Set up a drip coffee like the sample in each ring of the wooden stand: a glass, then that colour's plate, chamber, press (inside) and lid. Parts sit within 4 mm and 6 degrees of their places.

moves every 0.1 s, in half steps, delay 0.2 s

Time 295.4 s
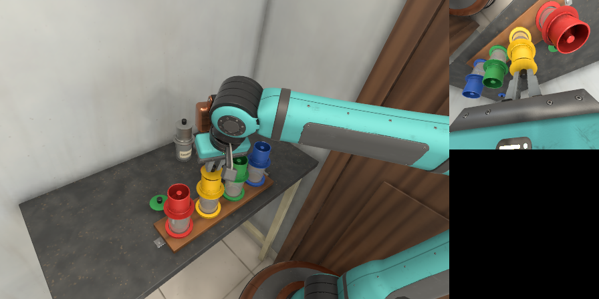C540 R505609368488594532407500464014

hold
hold
hold
R501498498500500500514
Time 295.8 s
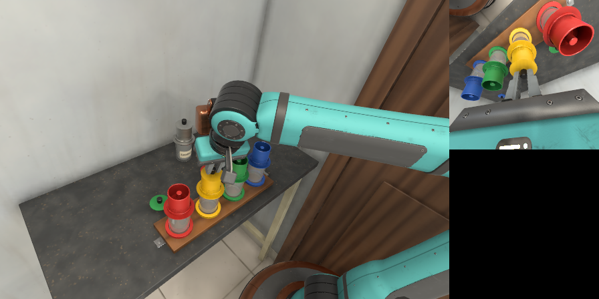C540 R505610368488594532407500464014

hold
hold
hold
R503488499
R503468499
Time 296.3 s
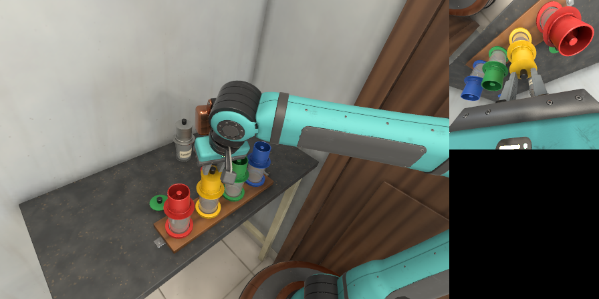C540 R505610368488594532407500464028

R503458510497502501500
R501458526494508500500
R500480551489514496500
R498512574483518494500
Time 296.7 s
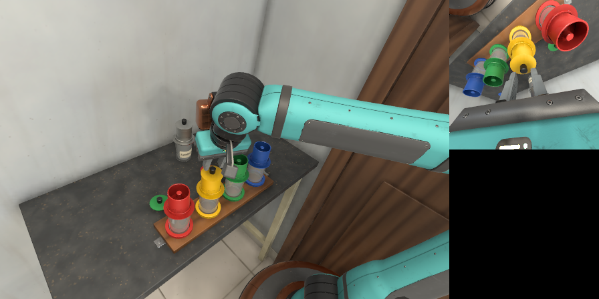C540 R505606368488594531406500465028

R498540592479522493500
R499558602475526494500
R499566606474526495500
R499570605474526496500
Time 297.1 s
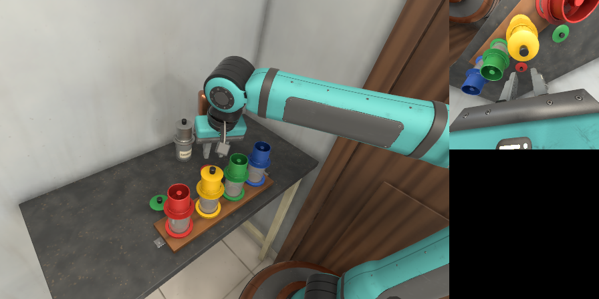C540 R504607378493597524404500473028

R500576600478524496500
R499582591480524497500
R500590579482520498500
R500598560486516499500
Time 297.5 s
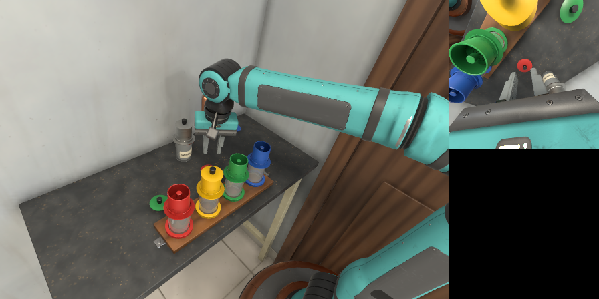C540 R504620398499600509401500489028

R501594542490510499500
R501580524
R500554510
R502528502
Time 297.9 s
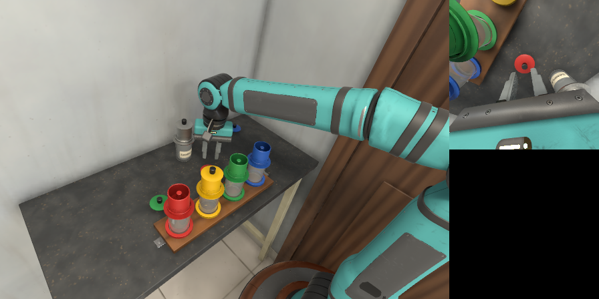C540 R503636407500600500400500497028

R502510500
hold
hold
hold
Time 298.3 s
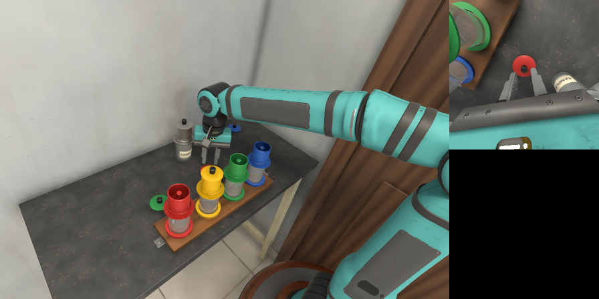C540 R503641408500600500400500498028

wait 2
R502514498
R502528500
R502538500
R502536500
R502528498
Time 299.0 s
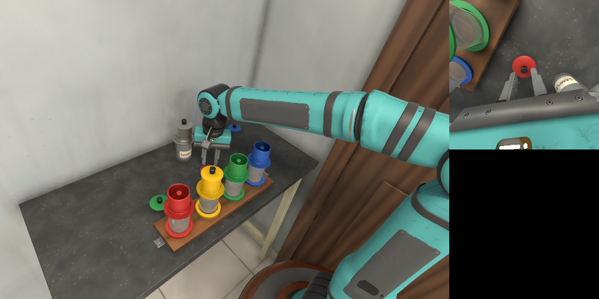C540 R503643408500600500400500498028

R502520498
hold
hold
hold
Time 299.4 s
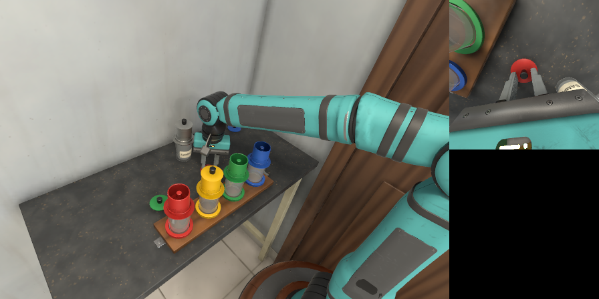C540 R503649408500600500400500498028

hold
R500498500500502500472
hold
hold
R502498498
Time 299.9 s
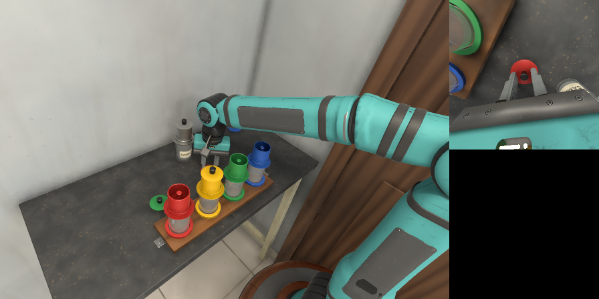C540 R504650408500600500400500498025

R502494498
R502476498
R502452496
R500418492
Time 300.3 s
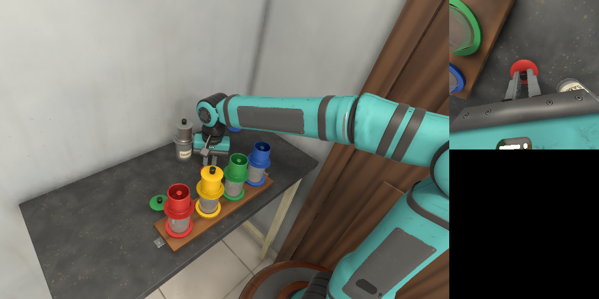C540 R503649408500600500400500499014

R498392484
R494376472
R488374460
R485378442
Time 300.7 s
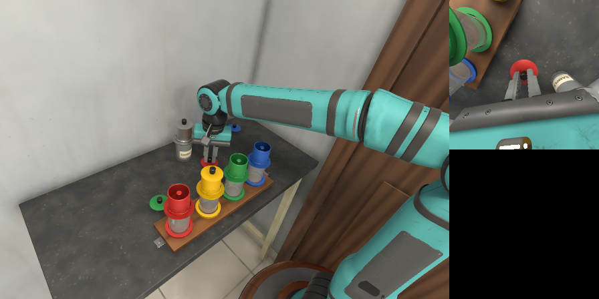C540 R503637407500600500400500499014

R481388428
R477400414
R473412402
R469424392
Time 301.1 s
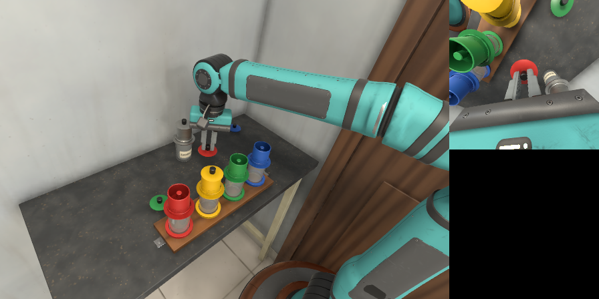C540 R500617398500600501400500499014

R467438384
R465446380
R466452376
R466456376
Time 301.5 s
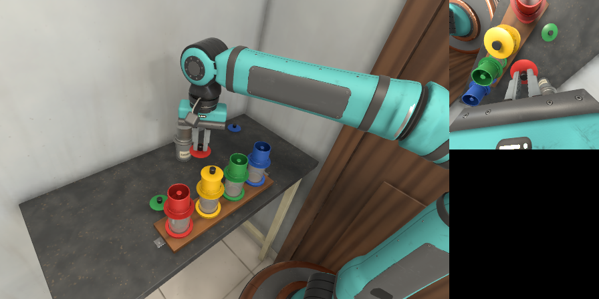C540 R495605380500600501400500499014

R467464376
R469486390
R475510406
R483532438
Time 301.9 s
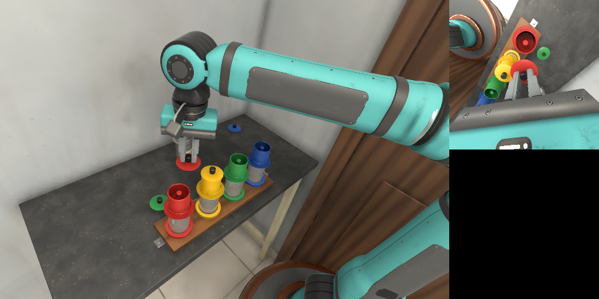C540 R489599361500600501400500499014

R490542464
R496534484
hold
hold
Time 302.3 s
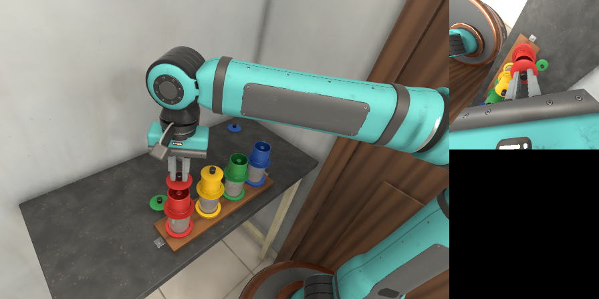C540 R486603351500600500400500499014

hold
hold
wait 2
R504508500
R504518500
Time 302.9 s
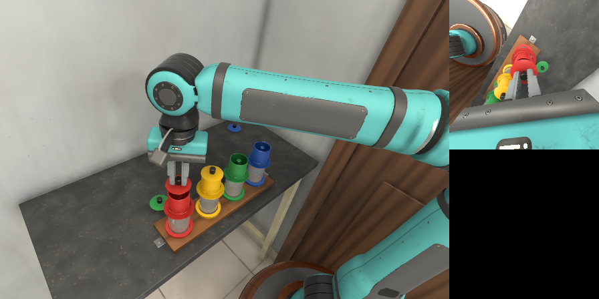C540 R486605350500600500400500499014

R504524500
R504522500
R502520498
R502516498
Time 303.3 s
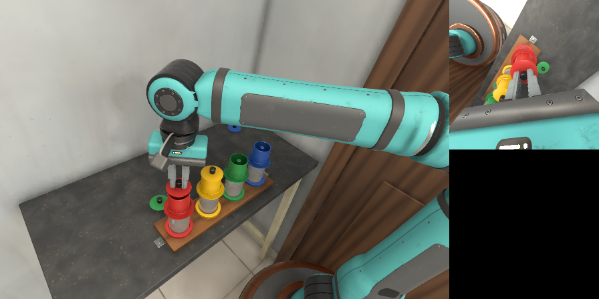C540 R486608350500600500400500499014

R502514498
R502508500
R502504500
hold
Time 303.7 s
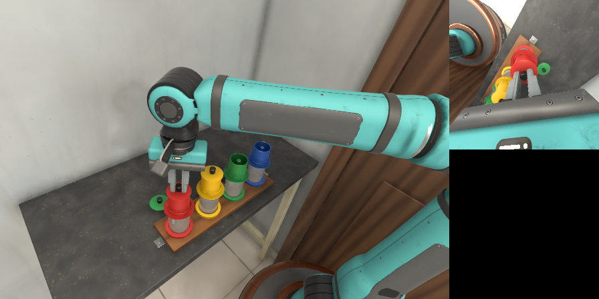C540 R486611350500600500400500499014

hold
hold
hold
R502498498500498500514
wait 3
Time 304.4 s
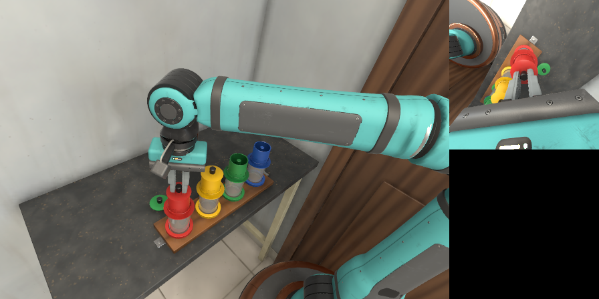C540 R486612350500600500400500498026

R504488500
R502468500
R496454508
R484450520
R469468539
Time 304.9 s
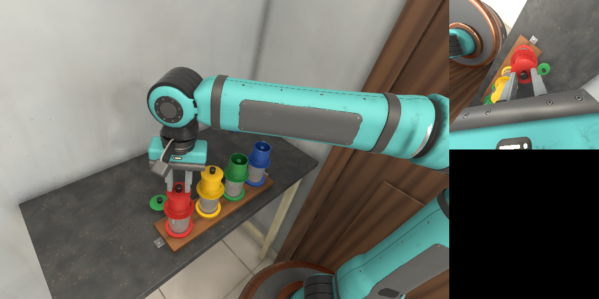C540 R486611350500600500400500498028

R453492559
R444516569
R445536567
R455552557
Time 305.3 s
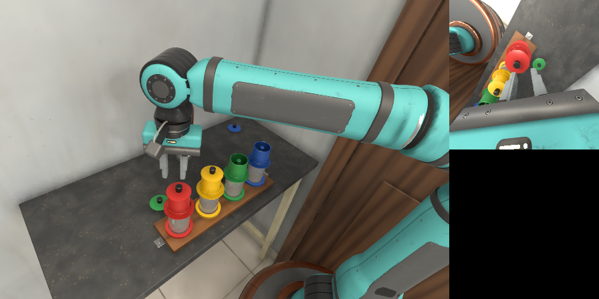C540 R483604354500600500400500498028

R463566545
R471582537
R477596530
R484608522
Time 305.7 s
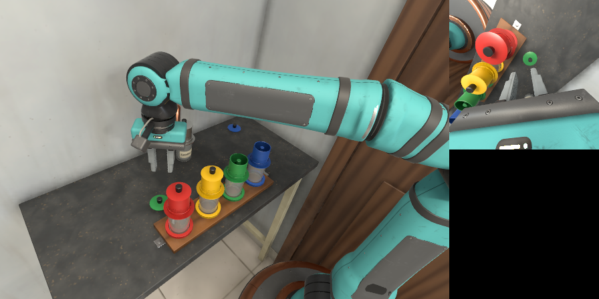C540 R473612365501600500400501498028

R490616516
R496606510
R500586504
R502556502
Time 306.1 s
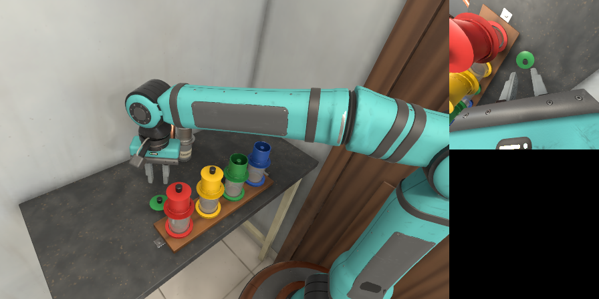C540 R470629370501600500400501498028

R502528500
hold
hold
hold
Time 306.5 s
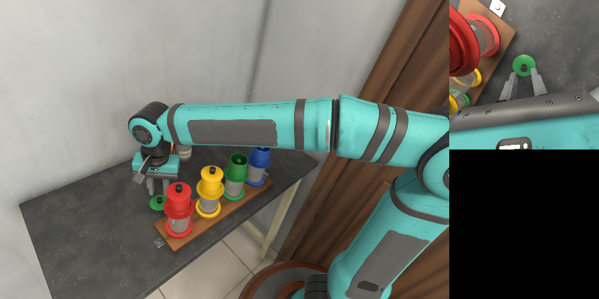C540 R469641370500600500400500498028

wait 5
R504498500
hold
hold
R502512500
R502528500
R502536500
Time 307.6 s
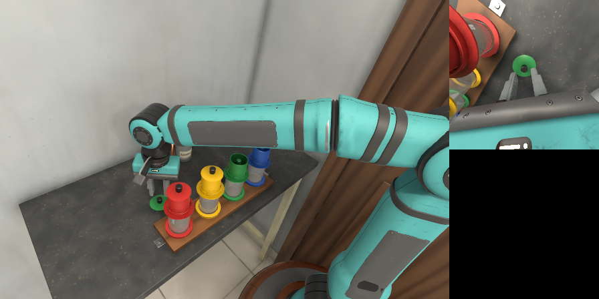C540 R469642371500600500400500498028

R504536500
R504528498
R502520498
R502510498
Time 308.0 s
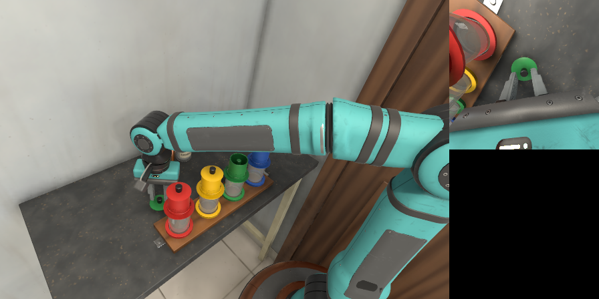C540 R469647371500600500400500498028

R502504500
hold
hold
hold
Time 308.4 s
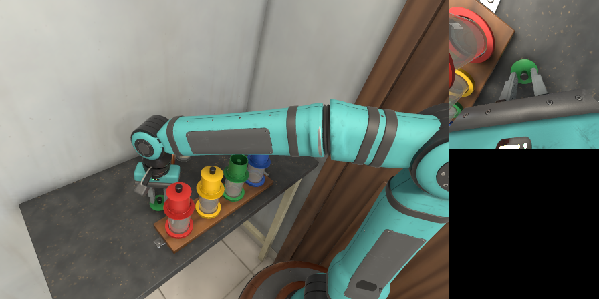C540 R469650371500600500400500498028

R502496498500502500472
hold
hold
R502498500
R502494500
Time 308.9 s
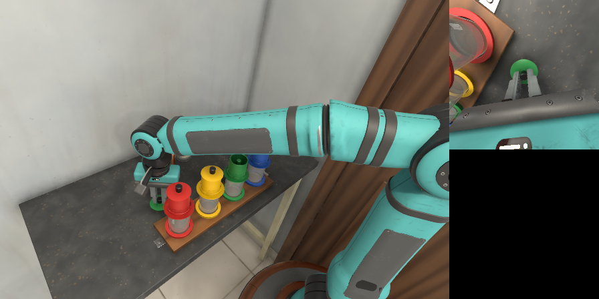C540 R469650370500600500400500499014

R504474500
R504446500
R508410500
R514382502
R524366504
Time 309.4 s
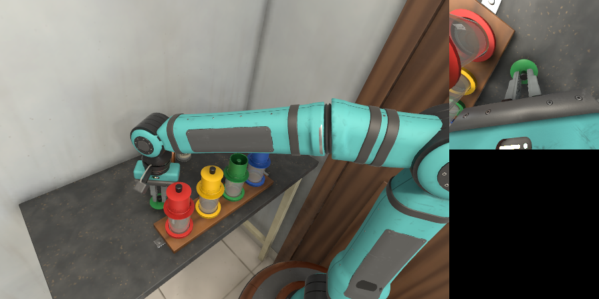C540 R469648371501600500400501499014

R536360508
R550368511
R566376515
R586392519
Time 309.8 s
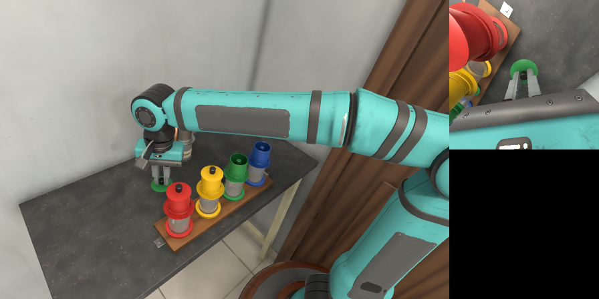C540 R472627371500600500400500499014

R604406525
R618428527
R628448530
R634462532
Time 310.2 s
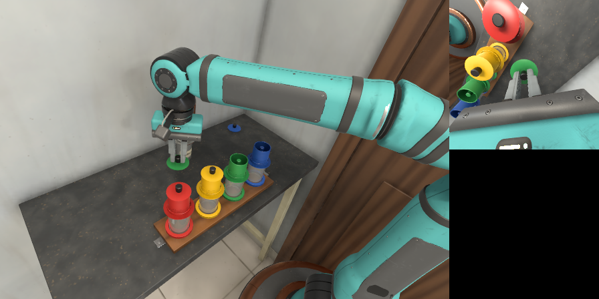C540 R484608374500600500400500499014

R638470532
R636484532
R624498530
R592518521
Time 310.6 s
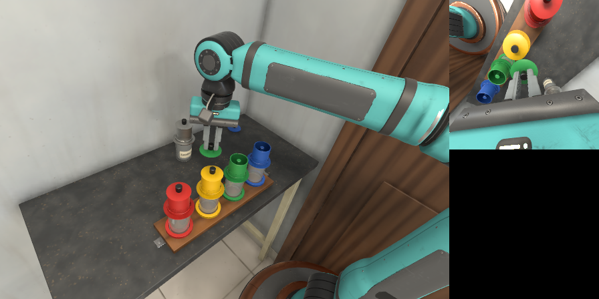C540 R505601380500600500400500499014

R558532513
R530530506
hold
hold
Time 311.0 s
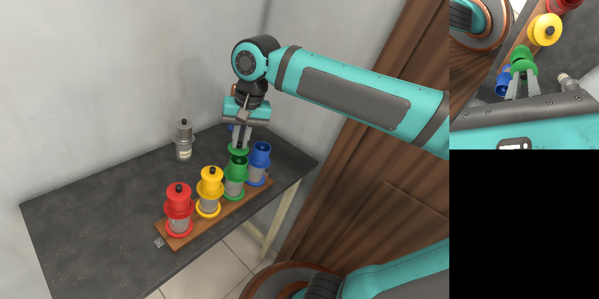C540 R522603384500600500400500499014

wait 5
R500498498
hold
hold
R500508498
R500518498
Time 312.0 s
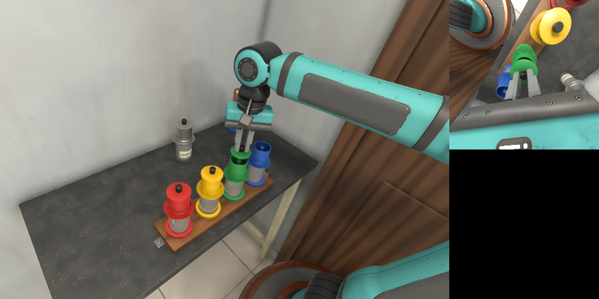C540 R523605384500600500400500499014

R500524498
R502524498
R502520498
R502518498
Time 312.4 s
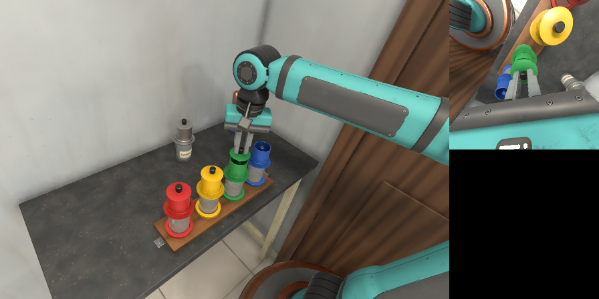C540 R523607384500600500400500499014

R500512498
R500508498
R502504498
hold
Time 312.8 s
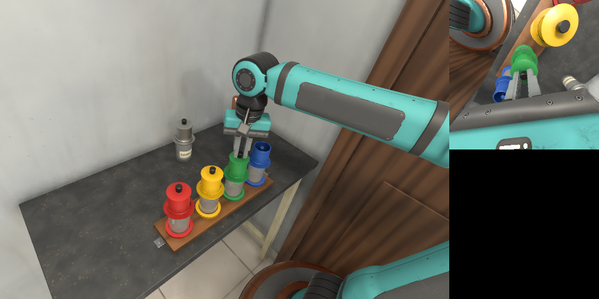C540 R523611384500600500400500499014

hold
hold
R500498500500500500514
hold
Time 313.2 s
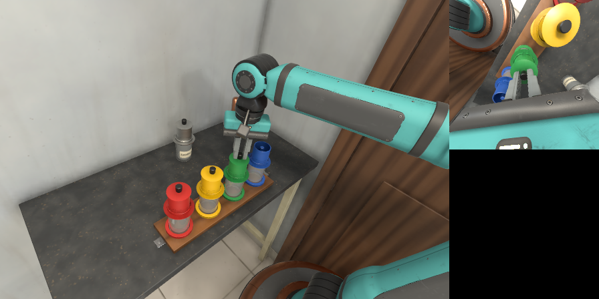C540 R523611384500600500400500499014

hold
R502498498
R502488498
R502466500
R502454514502502502500
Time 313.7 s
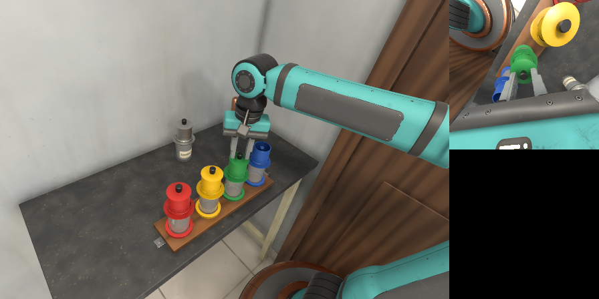C540 R523611384500600500400500499028

R504454538502506502500
R503474570504510500500
R504502598506516500500
R506528618506518498500
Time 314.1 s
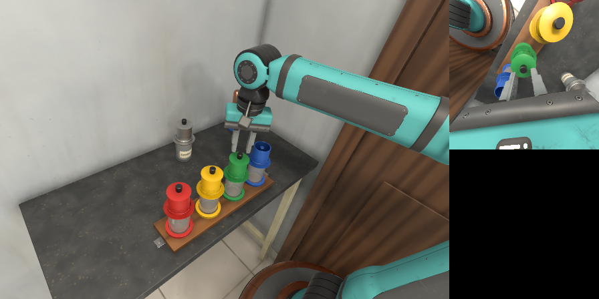C540 R523606386500600501400500500028

R508542626508520500500
R508548630508522499500
R508548630510522499500
R508550632508522499500
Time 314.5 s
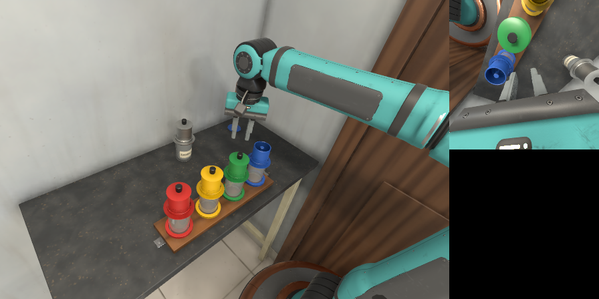C540 R524608404500600503400500509028

R508550632508520499500
R510552632507520497500
R510550631510522498500
R509550630510522498500
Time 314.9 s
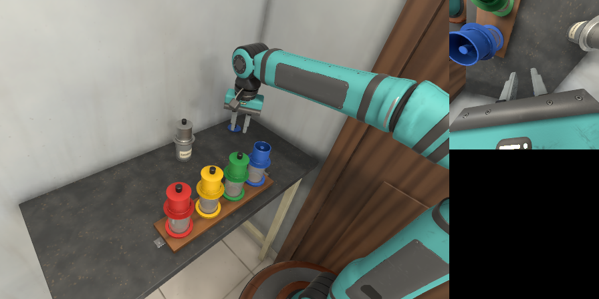C540 R525617425501600507402500521028

R509550628510522497500
R507550630510520497500
R507550631508520497500
R508552628507520497500
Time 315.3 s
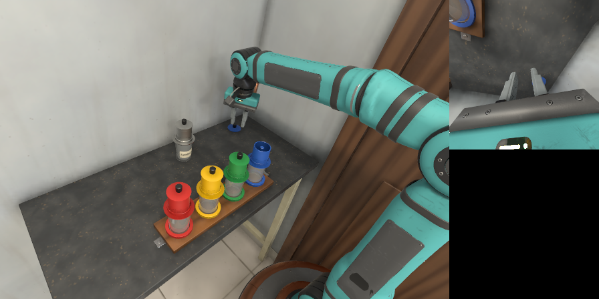C540 R526625446504599510406500533028

R508552624507520497500
R506552602507518497500
R504548573505512497500
R504538543504508498500
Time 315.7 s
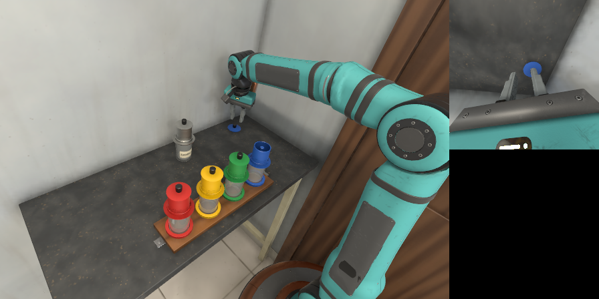C540 R527634467507599513410500543028

hold
R501508506
hold
hold
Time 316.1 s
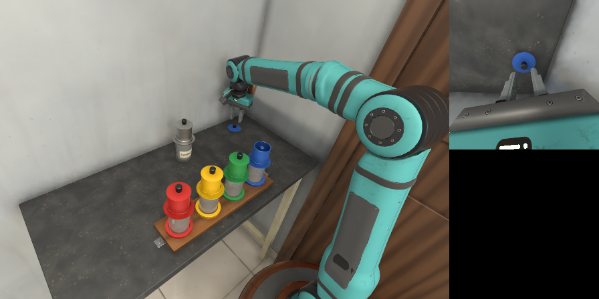C540 R528641477509599515413500548028

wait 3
R499514498
R501528497
R501538497
R501536497
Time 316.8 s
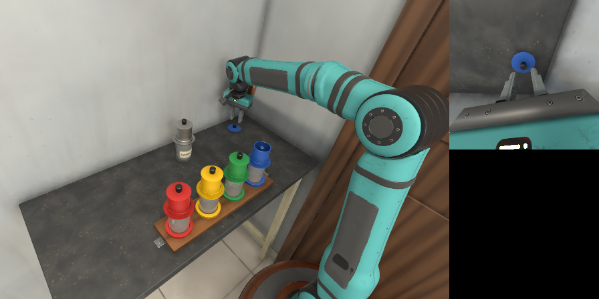C540 R528641478509598515413500549028

R501528497
R500520500
hold
hold
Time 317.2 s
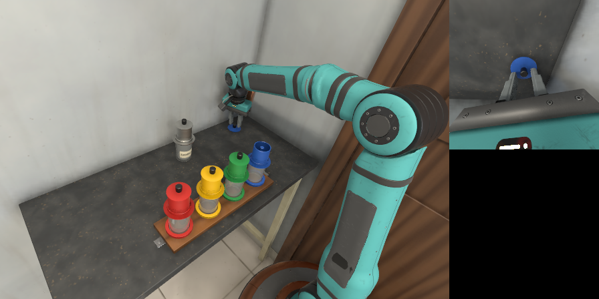C540 R528648477509598515413500549028

R501500497
hold
hold
hold
R502498499500500500472
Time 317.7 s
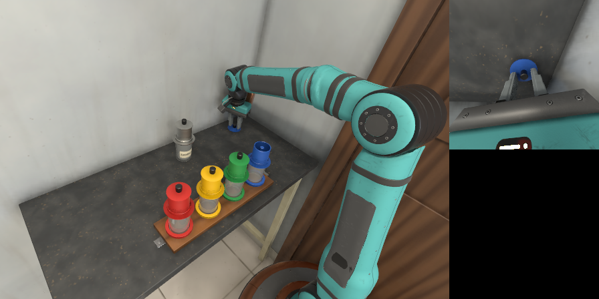C540 R528649477509598515413500549028

hold
hold
hold
R501486497
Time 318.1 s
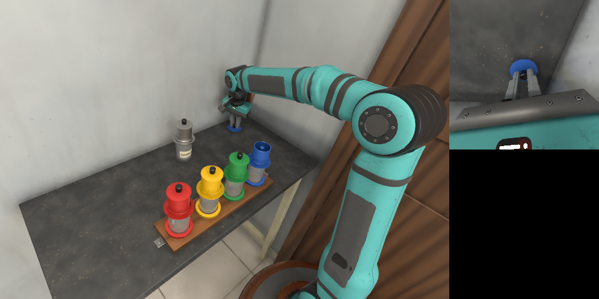C540 R528649477509598515413500549014

R502466495
R503438480
R508416457
R512404431
R517406411
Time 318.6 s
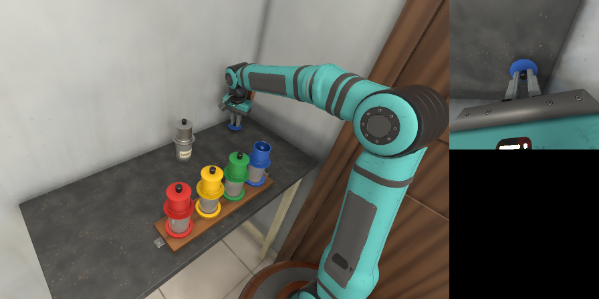C540 R528645477509599515413500549014

R520412397
R521418390
R521422385
R522426383
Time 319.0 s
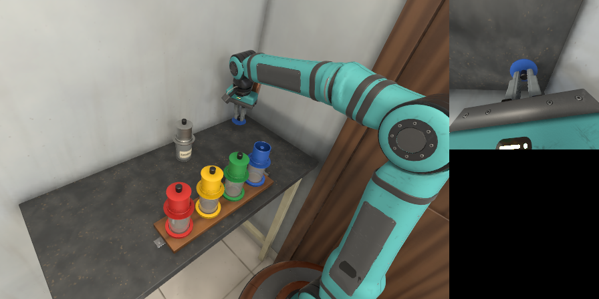C540 R530631464509598515413500549014

R523428382
R523432382
R524438379
R525444376
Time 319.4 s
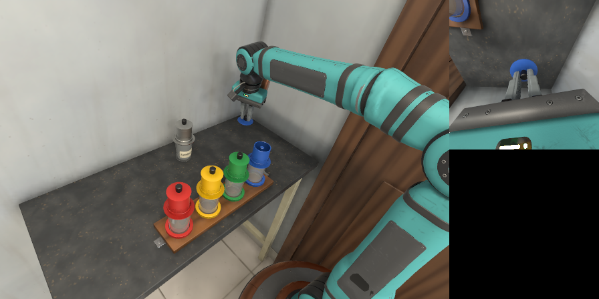C540 R533618446509598516413500549014

R525448372
R525452372
R524458374
R522466380
